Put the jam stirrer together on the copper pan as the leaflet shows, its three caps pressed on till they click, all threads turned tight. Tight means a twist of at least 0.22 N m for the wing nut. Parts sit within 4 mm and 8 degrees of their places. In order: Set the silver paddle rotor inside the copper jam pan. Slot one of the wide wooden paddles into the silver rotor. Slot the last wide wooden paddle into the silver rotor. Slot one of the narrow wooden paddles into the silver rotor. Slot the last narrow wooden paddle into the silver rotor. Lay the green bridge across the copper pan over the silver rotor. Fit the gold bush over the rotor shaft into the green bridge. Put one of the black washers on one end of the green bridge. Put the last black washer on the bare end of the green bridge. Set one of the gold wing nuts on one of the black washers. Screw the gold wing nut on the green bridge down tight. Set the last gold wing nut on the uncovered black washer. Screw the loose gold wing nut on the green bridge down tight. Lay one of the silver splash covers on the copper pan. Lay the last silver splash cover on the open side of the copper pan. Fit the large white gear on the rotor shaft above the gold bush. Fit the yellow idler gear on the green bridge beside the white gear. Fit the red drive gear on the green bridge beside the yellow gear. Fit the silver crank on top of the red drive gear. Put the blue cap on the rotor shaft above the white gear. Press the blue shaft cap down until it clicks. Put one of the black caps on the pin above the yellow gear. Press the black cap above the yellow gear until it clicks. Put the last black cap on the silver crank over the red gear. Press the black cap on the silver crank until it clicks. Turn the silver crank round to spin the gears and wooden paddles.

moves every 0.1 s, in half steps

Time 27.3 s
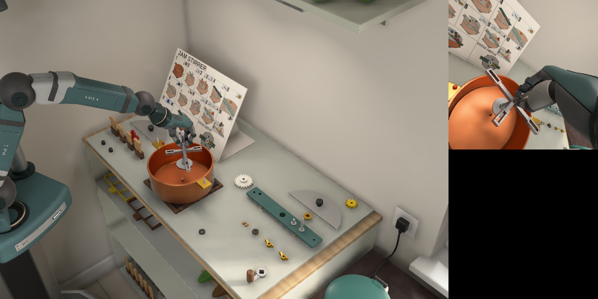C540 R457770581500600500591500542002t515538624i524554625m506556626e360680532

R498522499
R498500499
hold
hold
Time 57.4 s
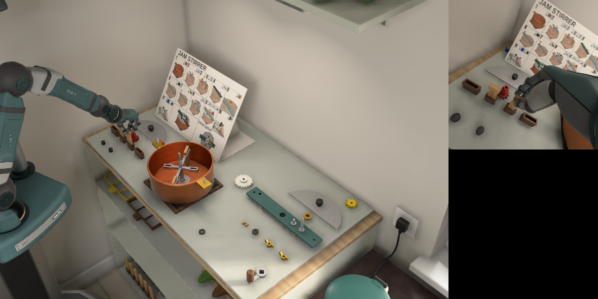C540 R400791633486597519580500561004t515536624i525555626m506556625e349682550

R500436500
R498448499
hold
R499492502
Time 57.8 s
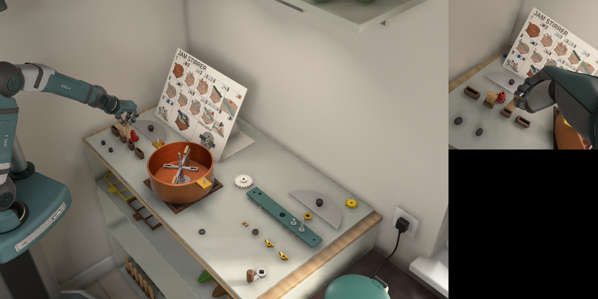C540 R400782633486597519580500561004t515536624i525554626m506556625e346679545

hold
R500500500
R518488487500504500500
R549468467498510499500
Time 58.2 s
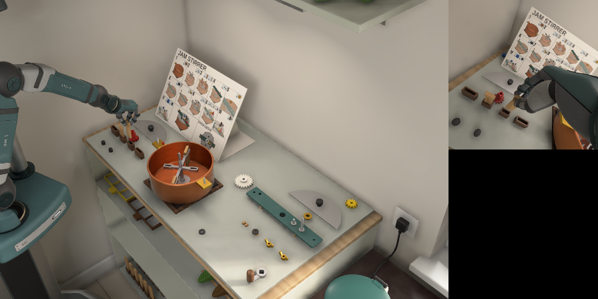C540 R403781632486597519581500559004t515536624i525554626m506556625e346679545

R573450453498514499500
R583444447498516499500
R585442446498516499500
R586444444496516498500
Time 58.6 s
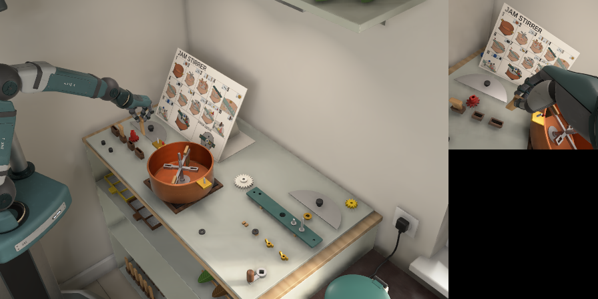C540 R419770621489598519587500549004t515536624i525554626m506556625e347677539

R587450442496516498500
R591460440498518499500
R594480439498518499500
R596500438496516498500
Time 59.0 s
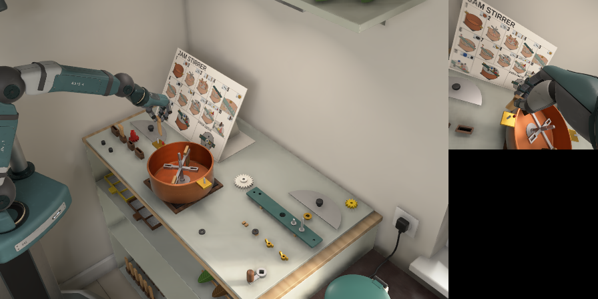C540 R437763610492598518592500538004t515536624i525554626m506556625e350678536

R594520439496514498500
R586536444496514498500t503521492i496488495m500490495
R574544455498512499500
R556540471501508498500
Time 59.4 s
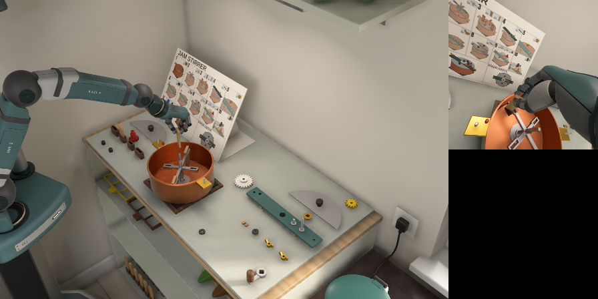C540 R453770600494598517595501530004t515536624i525554626m506556625e360682538

R549528481501506498500
R552512482501508498500
R558504476500508500500
R556500466500510500500
